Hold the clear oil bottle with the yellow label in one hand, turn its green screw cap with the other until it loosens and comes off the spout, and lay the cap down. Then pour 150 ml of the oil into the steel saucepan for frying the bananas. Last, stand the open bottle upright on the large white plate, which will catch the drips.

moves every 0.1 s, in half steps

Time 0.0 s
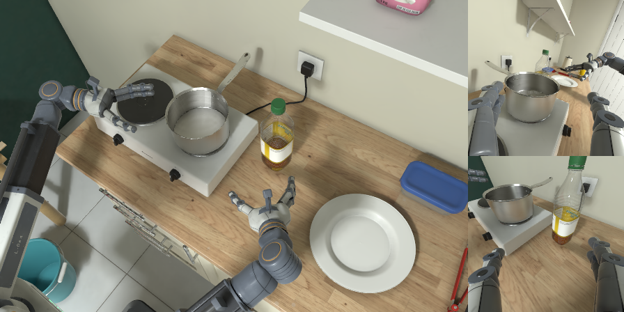C559 R505727357489550586599496515126t500425646i512574647m488574647e491704291 L425718417598507482483486403126t500575645i512426647m488426647e361716403

R499498497t500501500i500499500m500499500 L499498497t500499500i500501500m500501500
R502500505502500501500t500503501i500498501m500498501 L501490496504500499500t500497501i500503501m500503501
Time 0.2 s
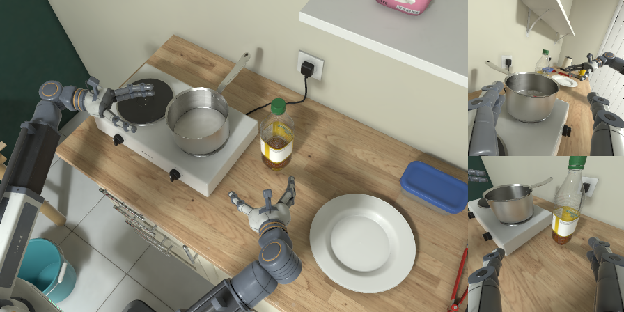C559 R505728357489550586599496515126t500426646i512573647m488573647e491704291 L425718417598507482483486403126t500575646i512427647m488427647e361716403

R509502518506500502500t500510503i500493502m500493502 L504480495511502499500t500490504i500508503m500508503
R518506534509498503500t500503500i500499500m500499500 L509468492519502500500t500497501i500501501m500501501
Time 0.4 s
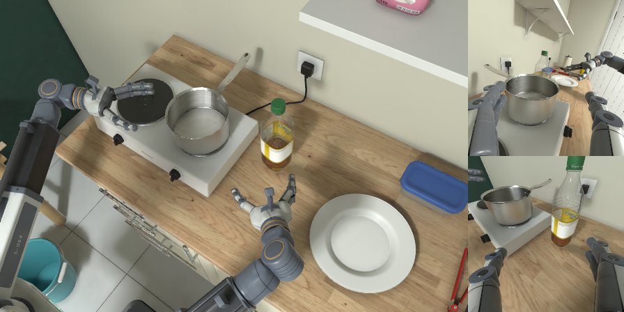C559 R506728359489547587599496515122t500431647i512570648m488570648e492705292 L425716416598508481482491402122t500570648i512430648m488430648e361714403

R528512548513498505500t500511503i500491502m500491502 L512456489527504501500t500489503i500509502m500509502
R537518557516500503500t500499498i500500499m500500499 L516446484535504502500t500502497i500500498m500500498
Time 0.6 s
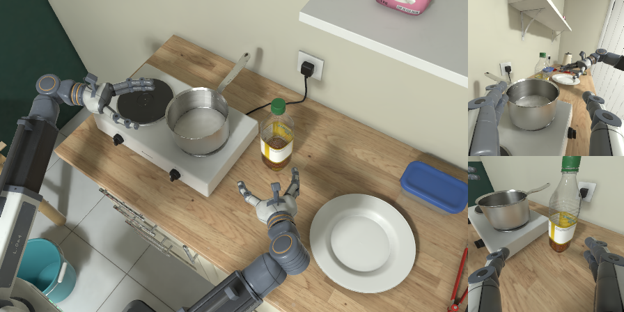C559 R510730365487543590599497515116t500434648i512567648m488567648e496708296 L427711415598510481481502402115t500566648i512433649m488433649e362710402

R540524562518500504500t500500498i500498498m500498498 L521444482540506501500t500501497i500501498m500501498
R539524560517502506500t500502500i500499500m500499500 L523454483542506502500t500502497i500499498m500499498
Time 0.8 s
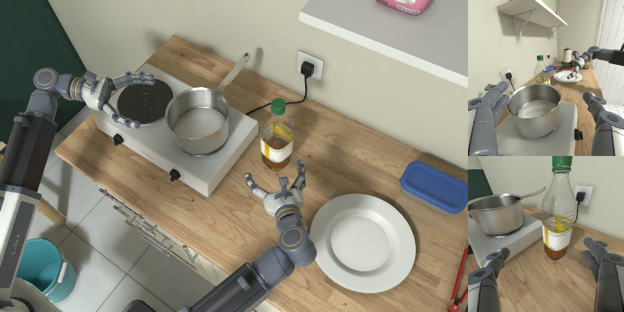C559 R514732372486537592599498515117t500433646i512567647m488567647e501713301 L429706413597514481478517404118t500568646i512433647m488433647e364703401

R533524552515504505500t500517503i500487503m500487503 L522468484542508502500t500497499i500503499m500503499
R525520538511502504500t500504501i500497501m500497501 L522480486537508502500t500496500i500504500m500504500
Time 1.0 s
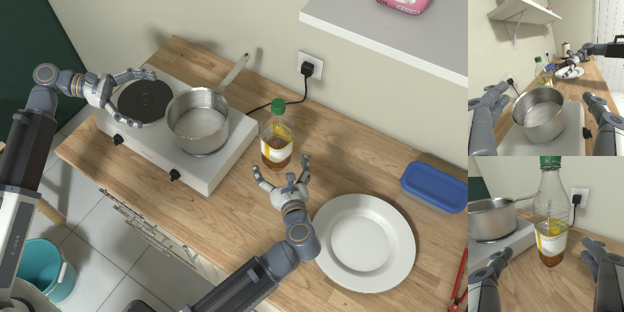C559 R518735378487532594599499514102t500442649i512561649m488561649e505718305 L432703412596518480475531408114t500566645i512435647m488435647e367699400

R519514525508502503500t500494497i500503498m500503498 L518488489533506503500t500495500i500504500m500504500
R512508515t500489497 L514492490525506500500i500504500m500504500
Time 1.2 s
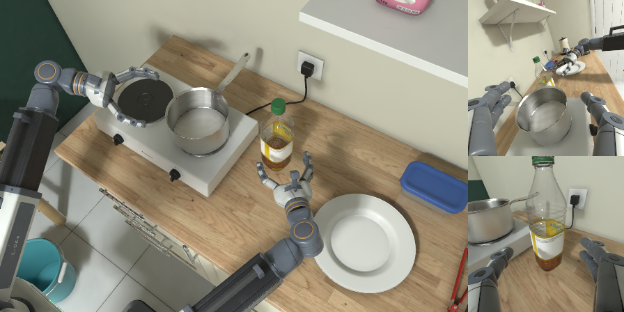C559 R520737380487530595599500514110t500436647i512564648m488564648e507721308 L434702411596521480473541413109t500563646i512437647m488437647e369696399

Ri500505498m500505498 L511496493519504500500i500504500m500504500
L506496496510502501500t500498500i500504500m500504500
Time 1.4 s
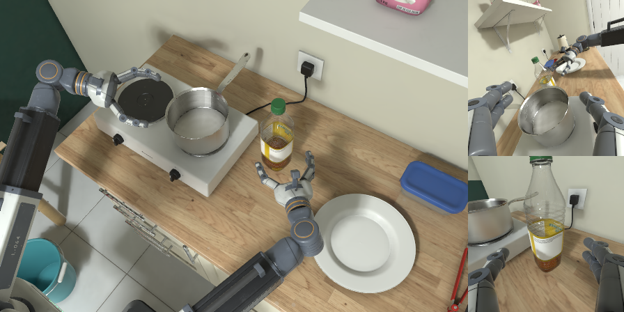C559 R520737381487529595599500514117t500433646i512566647m488566647e507721308 L435702411596522480472546416105t500562646i512440647m488440647e370695399

L501496496504502501500t500498500
hold
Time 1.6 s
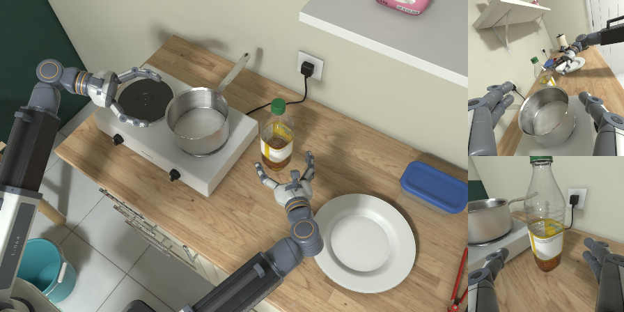C559 R520737381487529595599500513117t500432646i512567647m488567647e507721308 L435702411595523480471547416102t500561646i512441647m488441647e371695399

Lt500490501i500509501m500509501
Lt500498500i500503500m500503500
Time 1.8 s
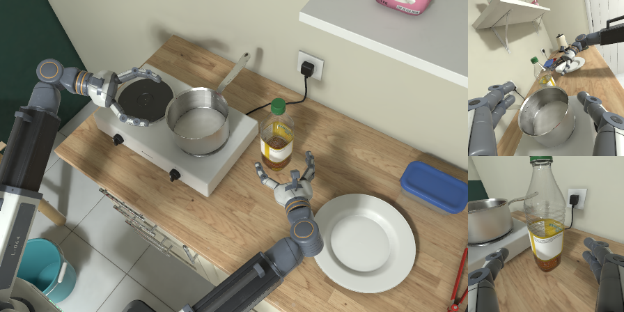C559 R520737381487529595599500513118t500432646i512567647m488567647e507721308 L435702411595523480471547416094t500556646i512445647m488445647e371694399

Lt500491501i500508501m500508501
R499496497 Lt500504499i500496499m500496499
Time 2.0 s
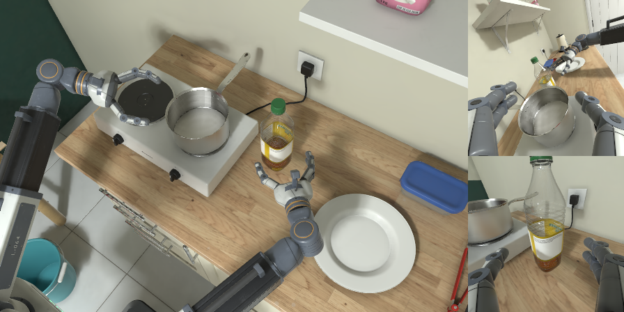C559 R520737381487529595599500513118t500432646i512567647m488567647e507721308 L435702411595523480471547416089t500554646i512447647m488447647e371695399

R497494497 L497496497
L497494497
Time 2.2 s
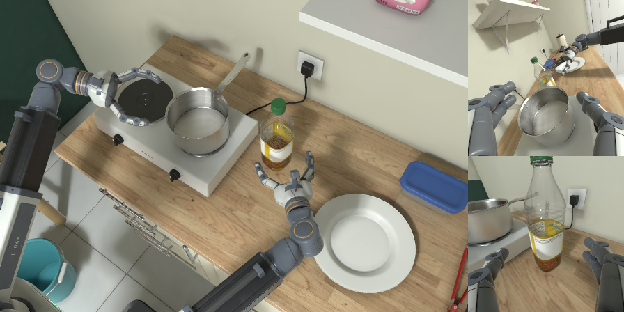C559 R520737381487529595599500513118t500432646i512567647m488567647e507721308 L435702410595523480471546416097t500558646i512444647m488444647e371694399

R499494497
hold
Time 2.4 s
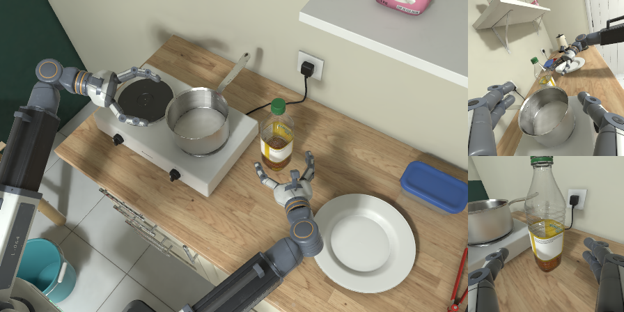C559 R520736381487529595599500513118t500432646i512567647m488567647e507721308 L435702410595523480471546416099t500559645i512442646m488442646e371694399

hold
R497502509t500499500i500501500m500501500 L504496495508502501500t500495500i500504500m500504500
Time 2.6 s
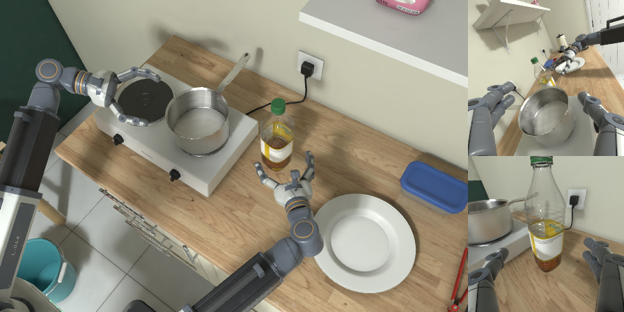C559 R520736381487529595599500513118t500432646i512567647m488567647e507721308 L435702410595523480471547417099t500559645i512442646m488442646e371694399

R496506524t500502500i500499500m500499500 L509496492519504500500t500491501i500505501m500505501
R494510542t500506501i500497501m500497501 L518494491529508502500t500495500i500504500m500504500
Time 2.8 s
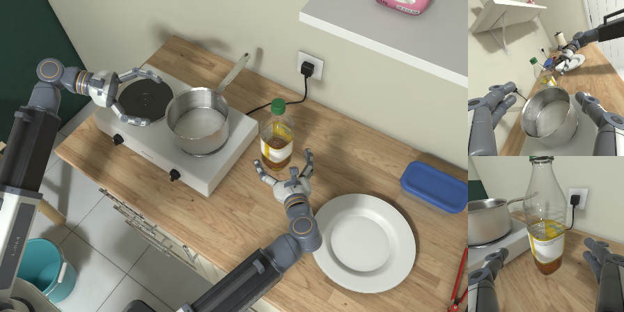C559 R520738384487529595599500513117t500433646i512567647m488567647e507722310 L437702410595525480469554422090t500553646i512446647m488446647e372693398

R492512554t500504500i500497500m500497500 L524492487539510503500t500497500i500505500m500505500
R488514559t500505501i500496501m500496501 L529492484547514504500i500504500m500504500
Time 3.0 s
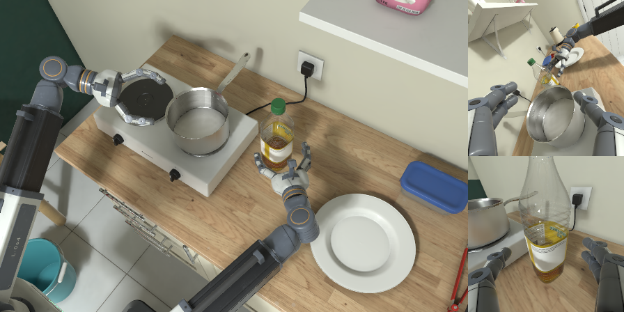C559 R519739391487529595599500514111t500436646i512564647m488564647e507723316 L440701408594529480465565432087t500552646i512448647m488448647e374691398

R489512556t500514502i500489502m500489502 L529492484552516503500t500496500i500505500m500505500
R491506550t500501499i500496499m500496499 L531490485552518503500t500498500i500505500m500505500
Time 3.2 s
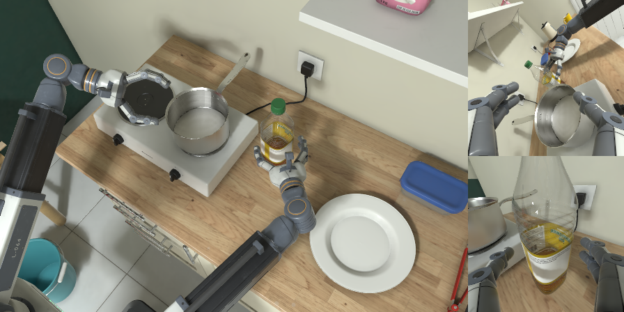C559 R518741397487529595599500514099t500443647i512559648m488559648e507724321 L443701407592534480461576449083t500551645i512451647m488451647e378688396

R493504540t500499499i500498499m500498499 L529490483552520503500t500494500i500505500m500505500
R494502530t500496498i500500498m500500498 L529490483552520503500t500498500i500505500m500505500
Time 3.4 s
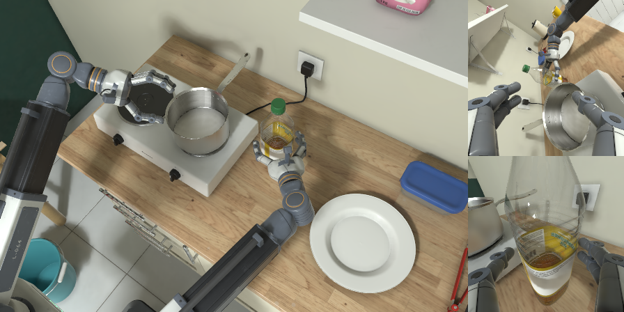C559 R517741401487529595599500514102t500440646i512559647m488559647e506725326 L446700405590539480457584467078t500548645i512454647m488454647e382685395

R495500520t500501499i500497499m500497499 L529490484552520503500t500494500i500505500m500505500
R497498509t500504500i500495500m500495500 L527492484552522503500t500498500i500505500m500505500
